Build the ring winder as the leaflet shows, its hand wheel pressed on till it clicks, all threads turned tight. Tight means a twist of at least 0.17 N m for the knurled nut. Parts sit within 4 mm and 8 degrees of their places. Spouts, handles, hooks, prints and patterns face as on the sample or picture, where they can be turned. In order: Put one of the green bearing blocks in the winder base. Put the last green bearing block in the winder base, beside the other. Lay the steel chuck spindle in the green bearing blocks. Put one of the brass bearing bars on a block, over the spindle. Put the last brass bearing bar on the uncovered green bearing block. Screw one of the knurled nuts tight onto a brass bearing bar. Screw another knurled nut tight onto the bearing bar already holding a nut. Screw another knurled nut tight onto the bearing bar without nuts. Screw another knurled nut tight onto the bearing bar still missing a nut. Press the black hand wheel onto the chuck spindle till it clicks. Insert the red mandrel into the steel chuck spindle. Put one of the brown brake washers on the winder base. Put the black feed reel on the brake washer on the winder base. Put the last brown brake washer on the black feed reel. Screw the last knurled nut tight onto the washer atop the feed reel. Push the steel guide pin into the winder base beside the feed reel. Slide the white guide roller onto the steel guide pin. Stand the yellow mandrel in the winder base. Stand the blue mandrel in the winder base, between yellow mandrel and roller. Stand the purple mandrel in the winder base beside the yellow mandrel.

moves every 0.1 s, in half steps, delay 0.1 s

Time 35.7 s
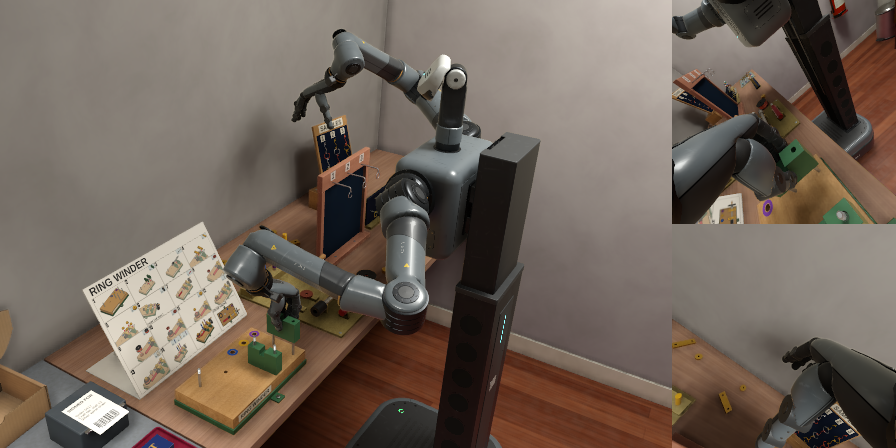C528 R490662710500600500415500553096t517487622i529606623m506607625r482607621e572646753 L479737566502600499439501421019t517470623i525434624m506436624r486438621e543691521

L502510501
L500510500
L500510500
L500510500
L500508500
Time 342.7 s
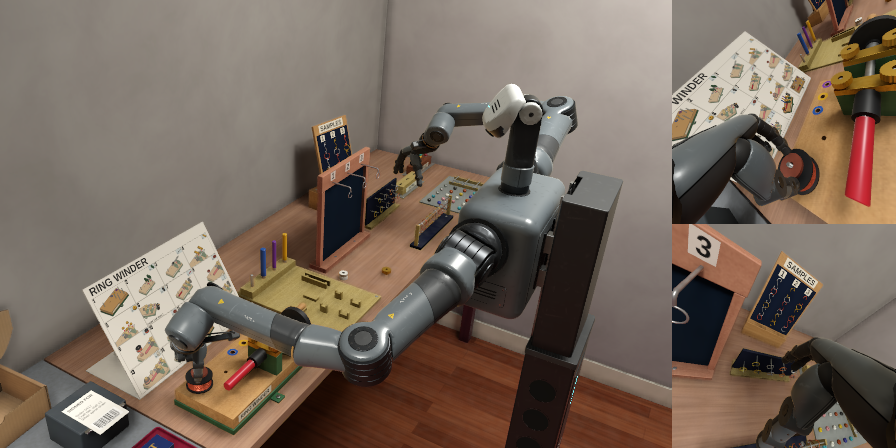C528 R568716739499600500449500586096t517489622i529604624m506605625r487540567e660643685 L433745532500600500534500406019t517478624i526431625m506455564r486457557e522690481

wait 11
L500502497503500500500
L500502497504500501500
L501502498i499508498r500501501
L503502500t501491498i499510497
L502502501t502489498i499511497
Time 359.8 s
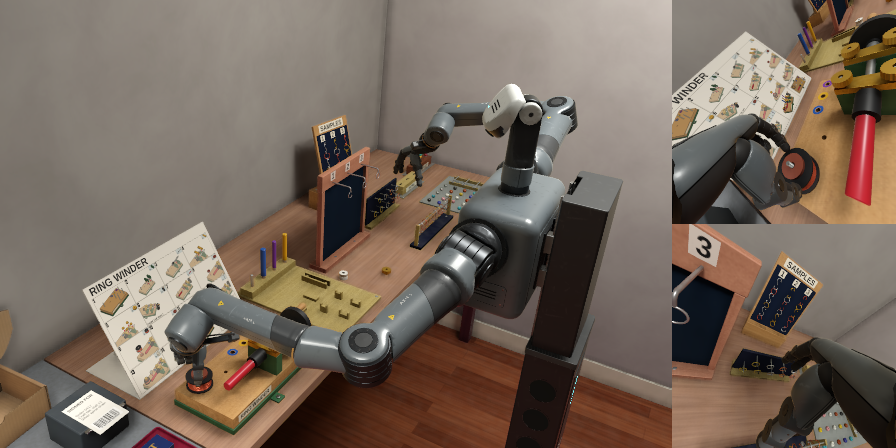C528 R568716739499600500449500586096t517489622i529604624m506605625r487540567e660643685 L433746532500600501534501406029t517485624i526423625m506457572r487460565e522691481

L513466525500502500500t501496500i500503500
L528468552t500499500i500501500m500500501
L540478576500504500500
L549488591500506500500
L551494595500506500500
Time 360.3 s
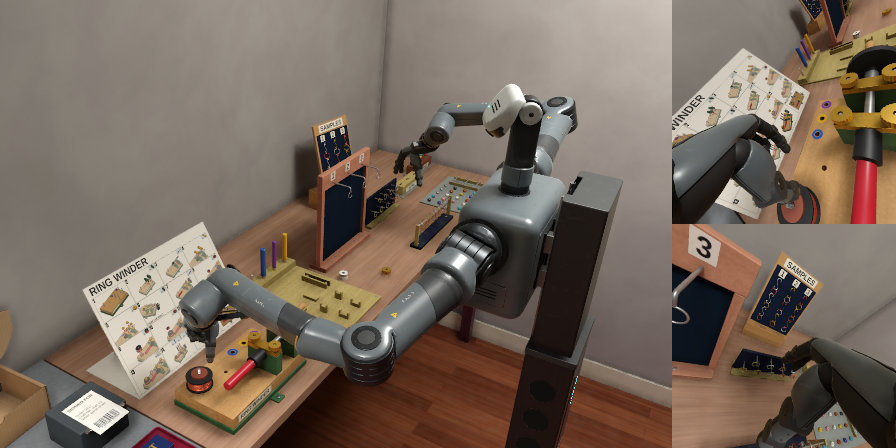C528 R568716739499600500449500586096t517489622i529604624m506605625r487540567e660643685 L439738545500600501531501405026t517483624i526425625m506456575r487460566e523689479

L550496596500506500500
L550498596501506498500
L551498595501506498500e484510521
L551498595500506500500
L550496596
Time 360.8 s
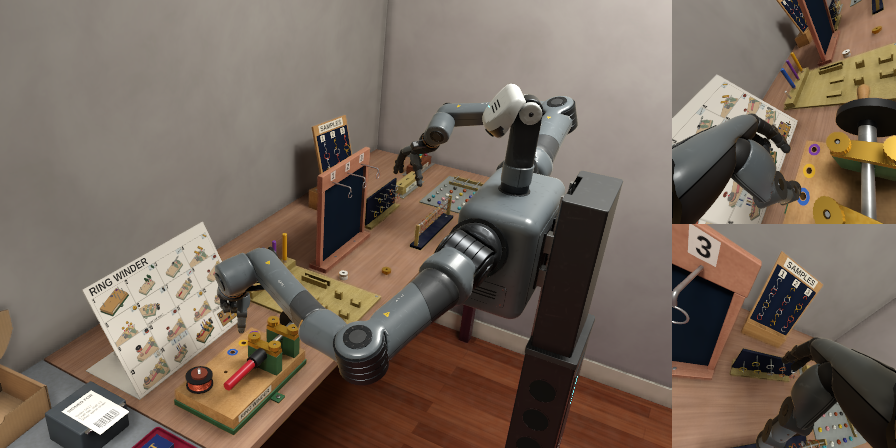C528 R568716739499600500449500586096t517489622i529604624m506605625r487540567e660643685 L454737571500600500526500403026t517483624i526425625m506456575r487460566e521691483

L550498596500504500500
L551498595502506501500
L551498595503506500500
L552498593501506498500
L555500593500506500500
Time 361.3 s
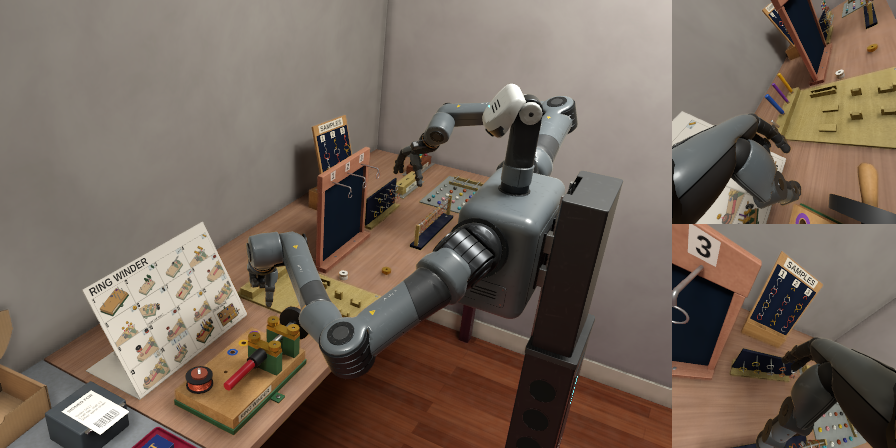C528 R568716739499600500449500586096t517489622i529604624m506605625r487540567e660643685 L468737598500600501521501402026t517483624i526425625m506456575r487460566e515698494

L559504591500506500500
L564508587500504500500
L569512581502504501500
L574518575502506501500
L576522571500506500500
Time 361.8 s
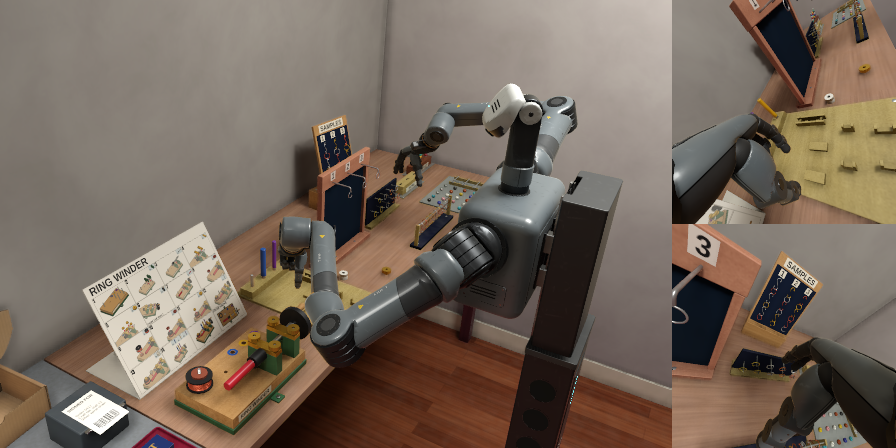C528 R568716740499600500449500586096t517489622i529604624m506605625r487540567e660643685 L485739622500600500516500401026t517483624i526425625m506456575r487460566e511705510

L580522569500506500500
L579522568
L581524568500504500500
L580524567500506500500
L579524568503506500500
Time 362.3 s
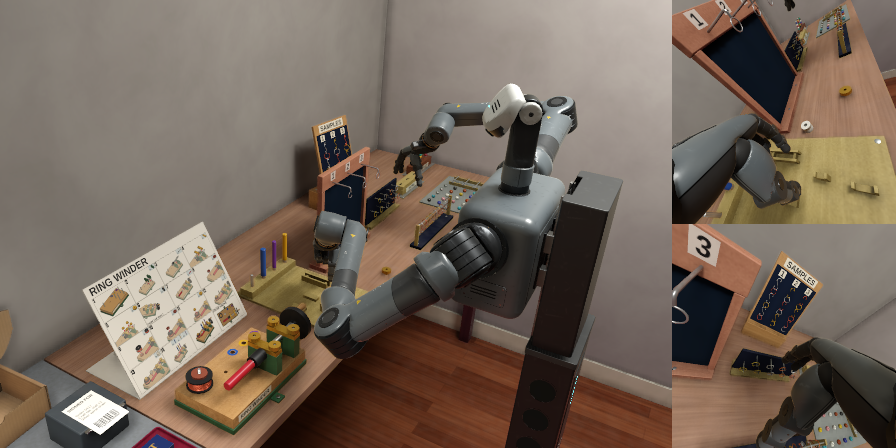C528 R568716740499600500449500586096t517489622i529604624m506605625r487540567e660643685 L508746641500600500511500401026t517483624i526425625m506456575r487460566e513713526

L579524568503506500500
L580524567500506500500
L581522568500506500500
L581524568500506500500
L579524568
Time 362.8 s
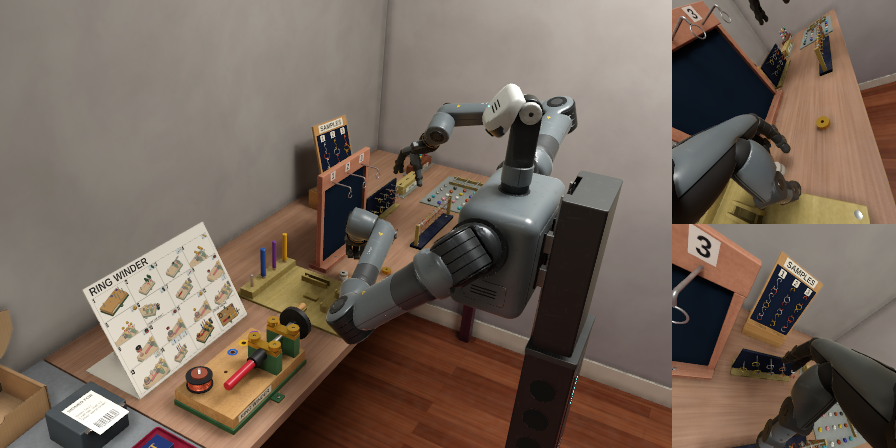C528 R568716740499600500449500586096t517489622i529604624m506605625r487540567e660643685 L530753660500600500506500400026t517483624i526425625m506456575r487460566e519718545

L574522565502504501500
L567518557503506500500
L549512541
L529508522500502500500
L513504510
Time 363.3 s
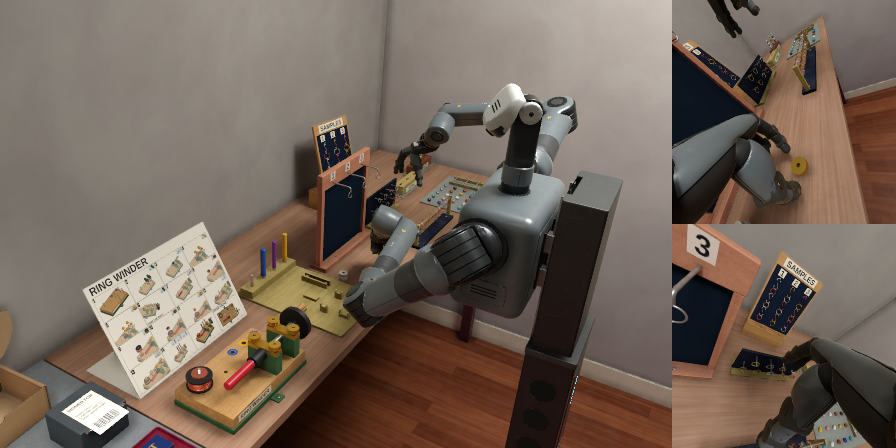C528 R568717740499600500449500586096t517489622i529604624m506605625r487540567e660643685 L547758675500600500502500400026t517483624i526425625m506456575r487460566e528719562

hold
L500500500
hold
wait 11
L497506500
L496516502
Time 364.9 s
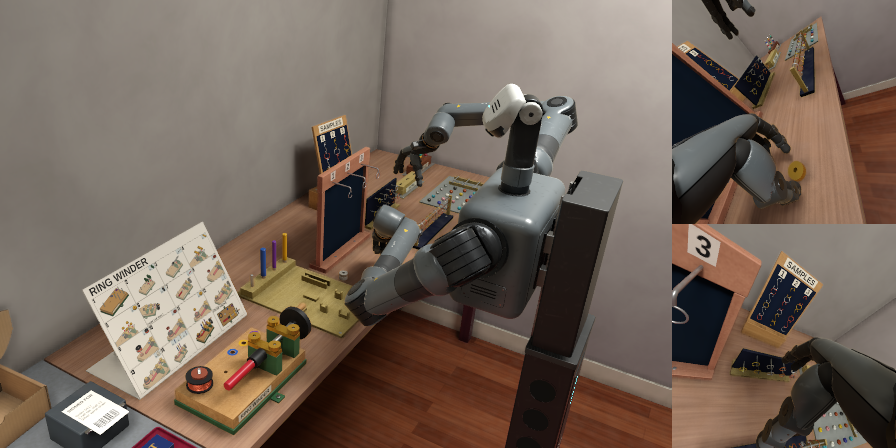C528 R568716740499600500449500586096t517489622i529604624m506605625r487540567e660643685 L548758676500600500502500400026t517483624i526425625m506456575r487460566e529719564

L498522503
L499526502500498500500
L500522500
L500518500
L500510500
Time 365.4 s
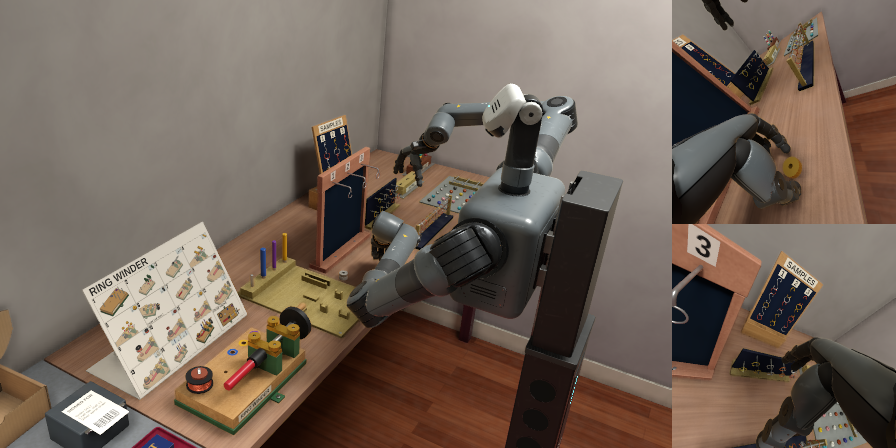C528 R568716740499600500449500586096t517489622i529604624m506605625r487540567e660643685 L547764676500600500503500400026t517483624i526425625m506456575r487460566e530720563

hold
hold
Lt500496500i499505500
hold
Lt500496500i499505500
Lt500496500i499506500
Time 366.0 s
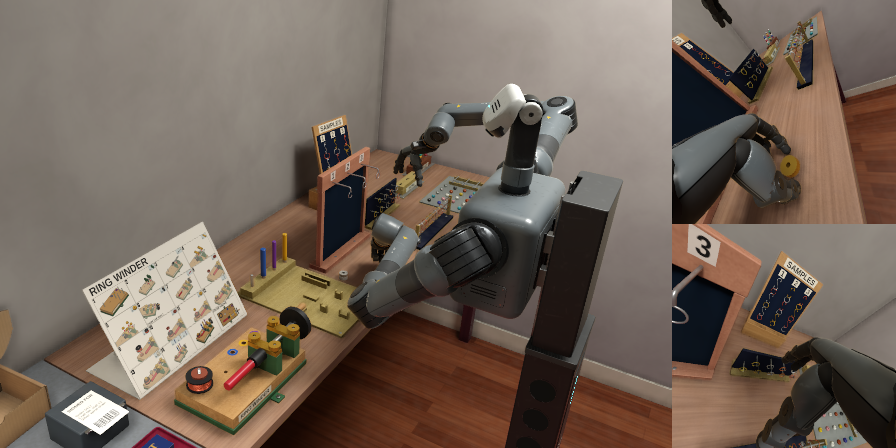C528 R568716740499600500449500586096t517489622i529604624m506605625r487540567e660643685 L547765676500600500502500400022t517480624i526428625m506456575r487460566e531720563

Lt500496500i499506500
Lt500496500i499506500
Lt500496500i499506500
Lt500496500i499506500
Lt500498500i500504499
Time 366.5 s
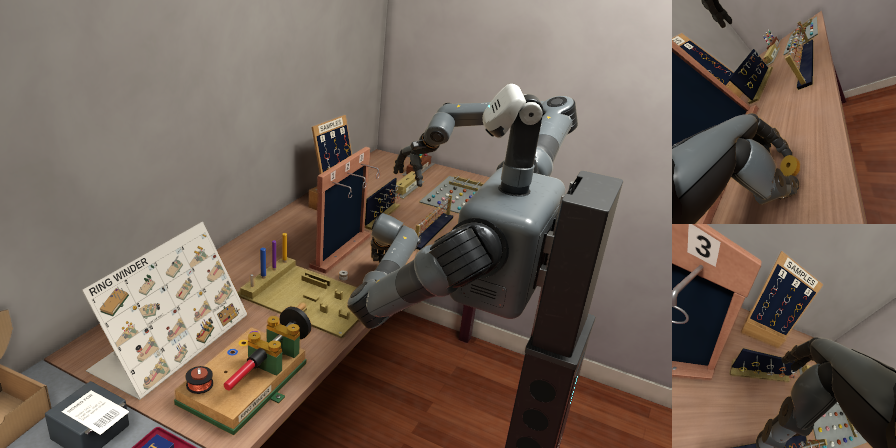C528 R568716740499600500449500586096t517489622i529604624m506605625r487540567e660643685 L547765676500600500502500400014t517476624i525435626m506456575r487460566e531720563

Lt501492498i499509497m500500498r500500499
Lt502486496i499514494m500500497r500500497
Lt502484495i499515494
Lt503483496i499516495m500500497r500500497
Lm500500497r500500497
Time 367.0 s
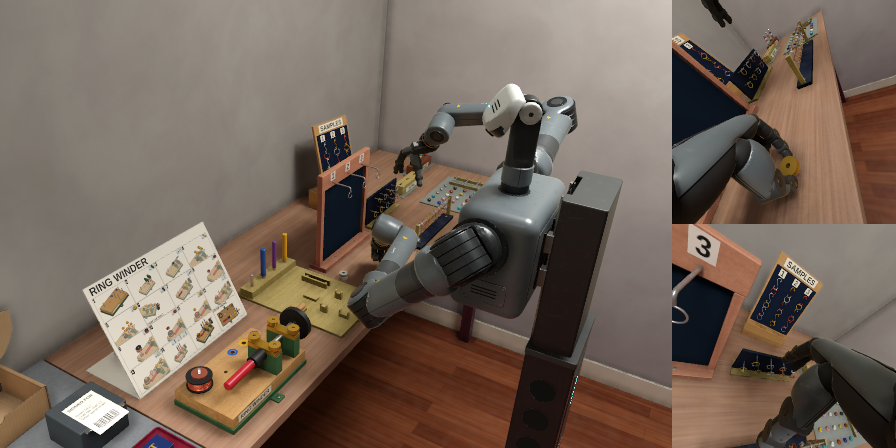C528 R568716740499600500449500586096t517489622i529604624m506605625r487540567e660643685 L547765676500600500503500400011t516474623i525437625m506456572r487459564e531720563

Lm500500497
Lm500500497r500500497
hold
Li499516494m500500497r500499497
hold
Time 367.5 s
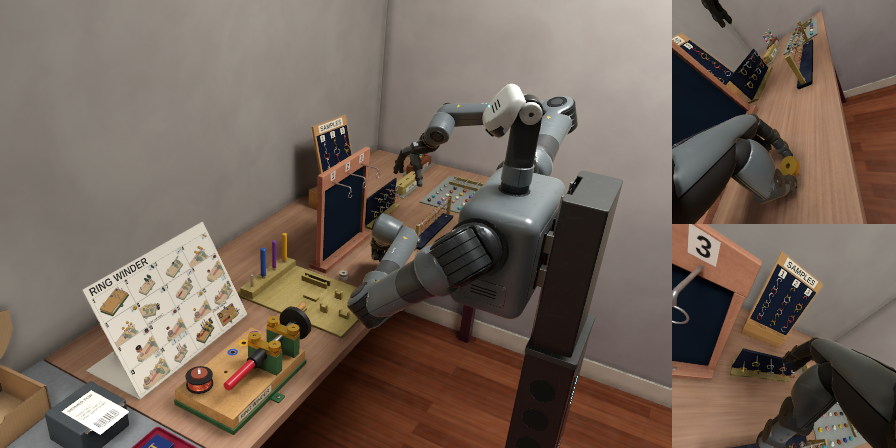C528 R568716740499600500449500586096t517489622i529604624m506605625r487540567e660643685 L547765676500600500502500400011t515474623i525438625m506456568r487459560e531720563

Lm500500497r500499498
hold
hold
Lt505484496m500499499r500499499
hold
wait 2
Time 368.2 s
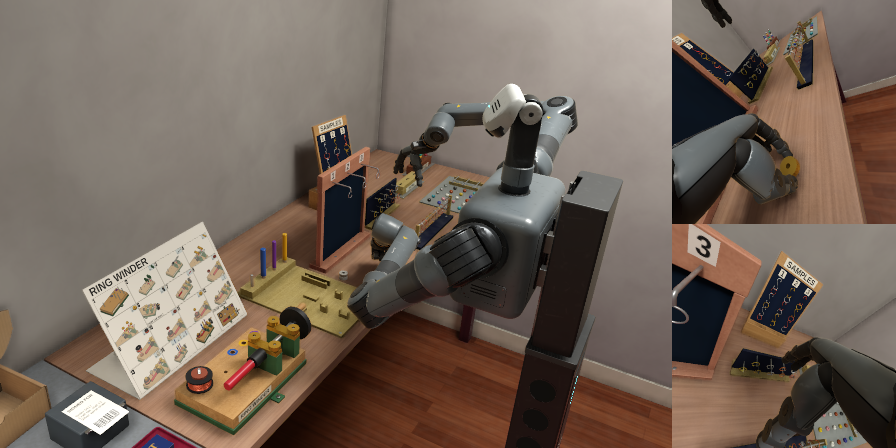C528 R568716740499600500449500586096t517489622i529604624m506605625r487540567e660643685 L547765676500600500502500400012t516474623i525438625m506455564r486457557e531720563

hold
L500486500
L498472496e486490499
L482462481500494500500
L464462462500486500500
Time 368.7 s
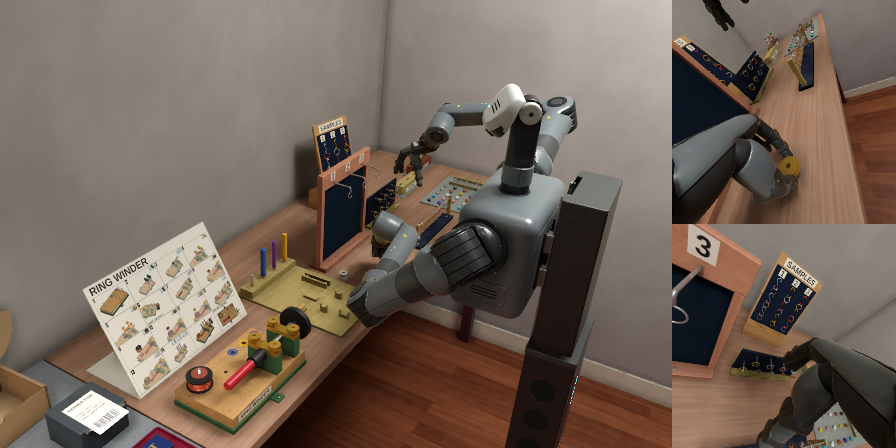C528 R568717740499600500449500586096t517489622i529604624m506605625r487540567e660643685 L547762676500600500502500400012t516474623i525438625m506455564r486457556e529719563

L444470442500478500500
L429478428500472500500
L423484423500472500500
L424486421498472499500
L424486421498474499500
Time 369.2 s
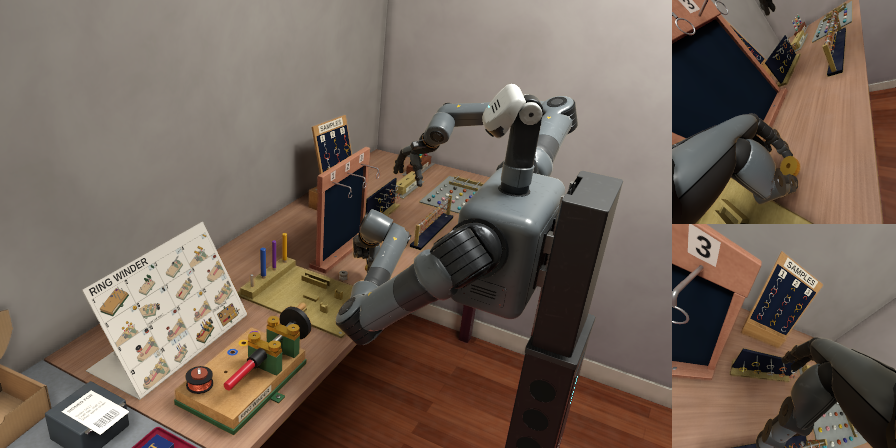C528 R568716739499600500449500586096t517489622i529604624m506605625r487540567e660643685 L531754660500600501523501403012t516474623i525438625m506455564r486457556e523722547

L423486423499474502500
L423486420499474502500e488494430
L423486420498476499500e488490430
L424486421498476499500e494490435
L424486421497474500500e499488436
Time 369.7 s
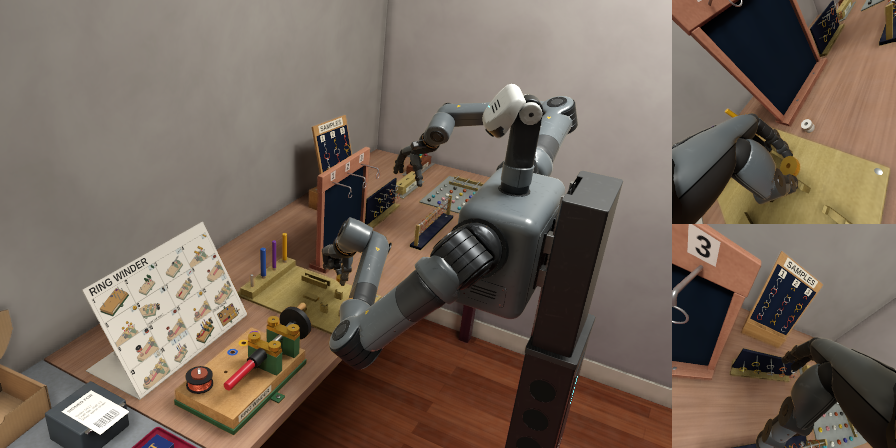C528 R568716739499600500449500586096t517489622i529604624m506605625r487540567e660643685 L510750638500600501546500411012t516474623i525438625m506455564r486457556e521722527

L424486421499474502500e501486440
L424486421500474500500e502486441
L424486421500474500500
L423486423499474502500
L423486423497474500500
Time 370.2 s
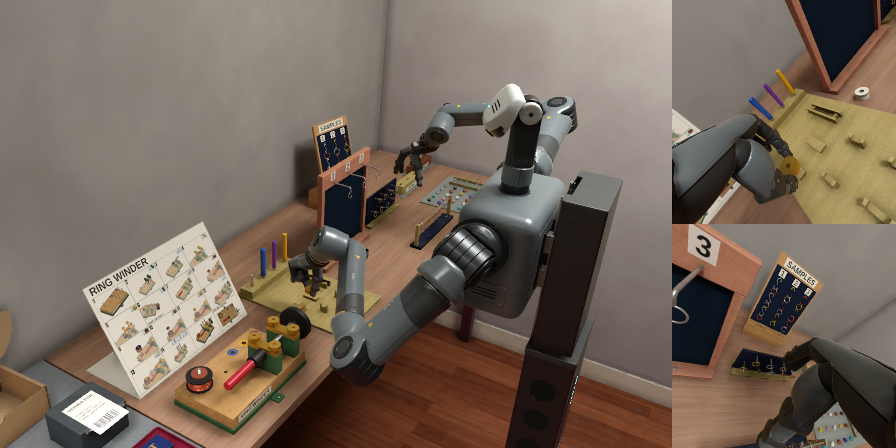C528 R568717739499600500449500586096t517489622i529604624m506605625r487540567e660643685 L489746617501600501567500425012t516474623i525438625m506455564r486457556e521718510

L424486421498474499500
L424486421500474500500
L424486421499476502500
L424486421499476502500e501476466
L424486421500474500500e499474469
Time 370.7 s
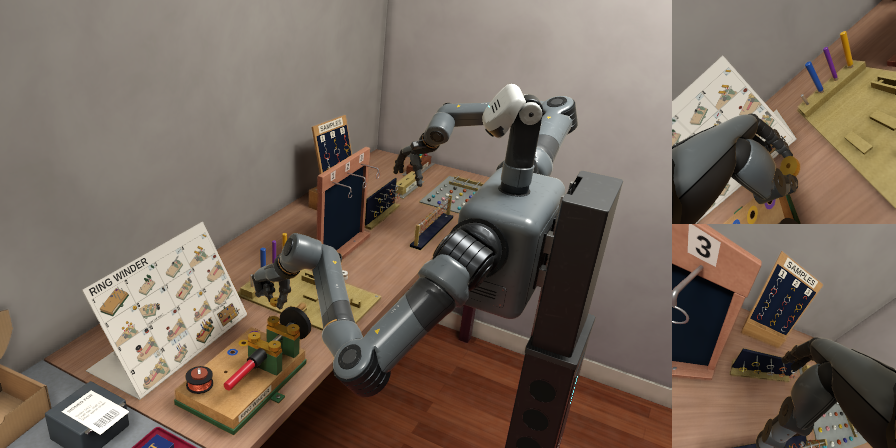C528 R568716739499600500449500586096t517489622i529604624m506605625r487540567e660643685 L468742595500600501583500444012t516474623i525438625m506455564r486457556e523713499

L424484421500474500500
L426486423500474500500
L427486418499474502500
L433488413497474500500
L444492409498474499500
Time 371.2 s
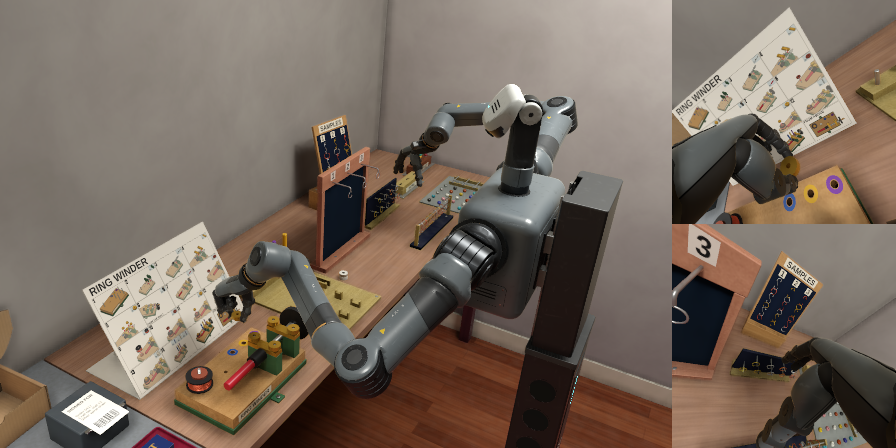C528 R568716740499600500449500586096t517489622i529604624m506605625r487540567e660643685 L447738573500600501594500466012t516474623i525438625m506455564r486457556e523708492

L455496402500472500500
L469500396499472502500
L481504394499474502500
L487506402499478502500e529484462
L492504415499480502500
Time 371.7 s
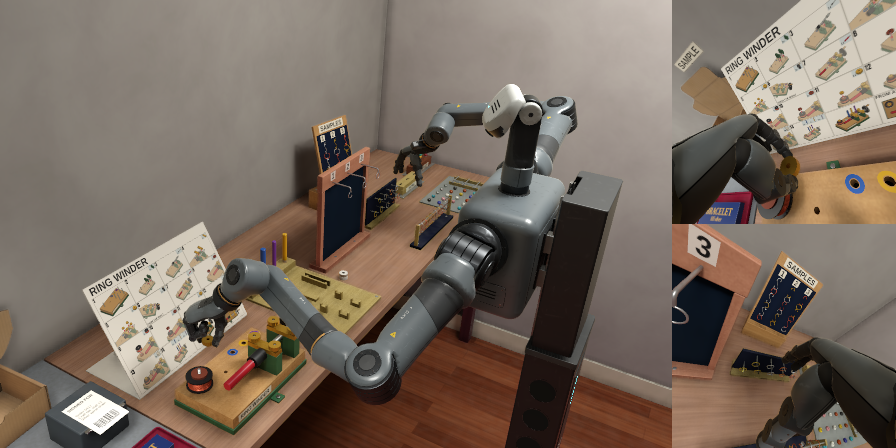C528 R568716739499600500449500586096t517489622i529604624m506605625r487540567e660643685 L436738546501600501600500491012t516474623i525438625m506455564r486457556e528704483

L495502441500486500500
L497502465498492499500
L498502486498496499500
L500500497
hold
